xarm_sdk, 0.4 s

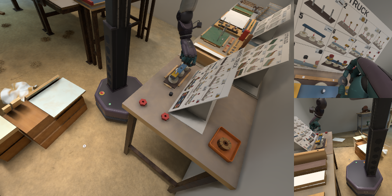R 477 86 940, 0 0 -100, 99 -15 0, 11, tips 17 28 107, 18 64 108, 6 44 64, -10 42 58, -22 41 52. Base. Camera 794 -542 1412, -40 48 -78, 61 77 17
arm.set_servo_cartesian([476.8, 85.9, 939.8, 179.9, 0.3, 81.2])
arm.set_gripper_position(98)
arm.move_thumb(16.7, 28.2, 106.9)
arm.move_index(17.8, 64.0, 107.7)
arm.move_middle(6.2, 44.5, 64.4)
arm.move_ring(-10.3, 41.5, 57.7)
arm.move_little(-21.7, 41.3, 52.1)
base.move(0.0, 0.0, 0.0)

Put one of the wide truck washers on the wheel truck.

arm.set_servo_cartesian([442.0, 166.3, 935.4, 180.3, 0.2, 87.2])
arm.set_gripper_position(0)
arm.move_thumb(16.8, 31.1, 105.5)
arm.move_index(18.6, 59.2, 105.8)
arm.move_middle(6.2, 44.6, 65.1)
arm.move_ring(-10.5, 41.7, 57.6)
arm.move_little(-21.4, 41.3, 52.0)
